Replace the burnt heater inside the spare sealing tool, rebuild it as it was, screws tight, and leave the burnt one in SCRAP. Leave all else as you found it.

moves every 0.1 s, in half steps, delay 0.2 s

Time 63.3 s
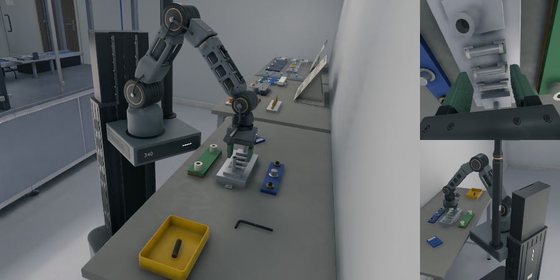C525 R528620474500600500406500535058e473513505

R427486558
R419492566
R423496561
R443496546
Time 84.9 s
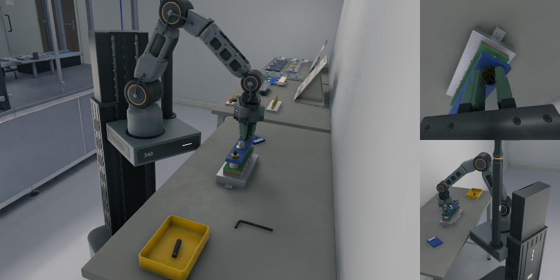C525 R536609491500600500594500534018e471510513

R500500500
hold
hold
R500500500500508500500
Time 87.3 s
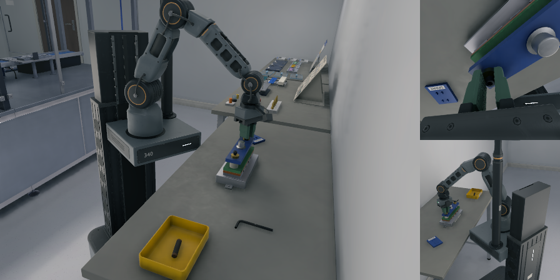C525 R536609491500600499423500436018e471510513

hold
R507500490
R515500483
R518500491
R515500507
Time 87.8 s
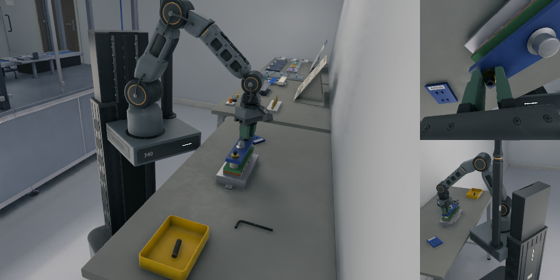C525 R537609490500600500423500436018e472511512

R501500518
R490500526
R485500533
R484500530
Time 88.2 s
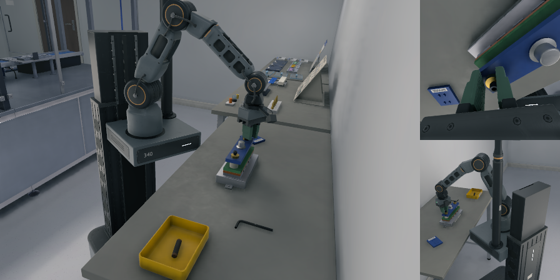C525 R538609490499600499423499436020e472511513

R481500513
R479500493
R491500476
R508500473
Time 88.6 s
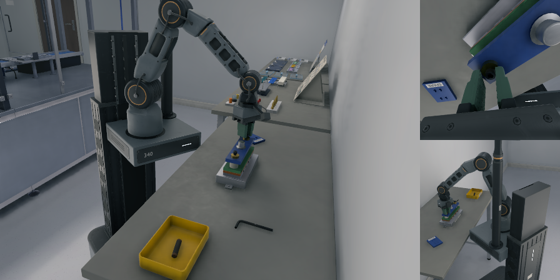C525 R534609494500600499423499436018e469509514

R515500467
R516498470500502500500
R518498489
R520498509
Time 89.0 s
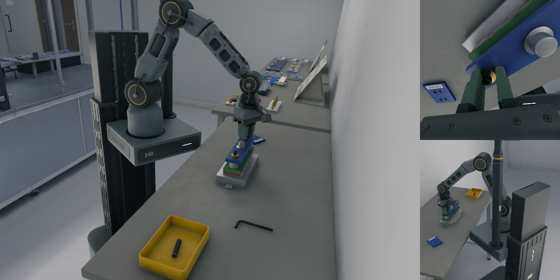C525 R537610489500600500423500436020e472511512

R510498522
R492500527
R485500533
R483500532
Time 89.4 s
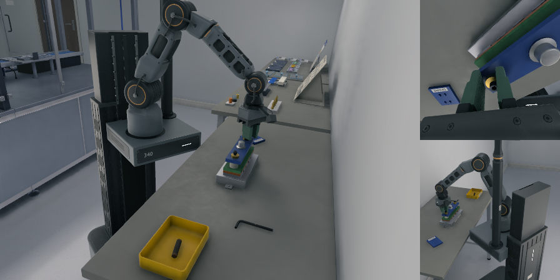C525 R538609490500600500423500436020e472511513

R481500513
R479500493
R491500476
R508500473
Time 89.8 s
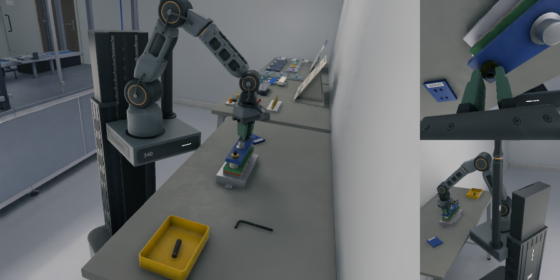C525 R534609494500600499423500436018e469509514

R515500467
R516498470
R519498487
R521498507
